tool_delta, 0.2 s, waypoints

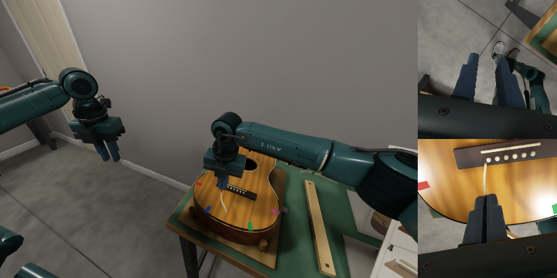R 44 400 338, 0 100 0, 94 0 -35, 2. L -285 304 361, 1 100 -1, 100 -1 -9, 22. Base. Camera 560, 0 56 83, 100 0 0

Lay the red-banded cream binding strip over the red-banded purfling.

R500500500500500500498 L500500500 B504532484
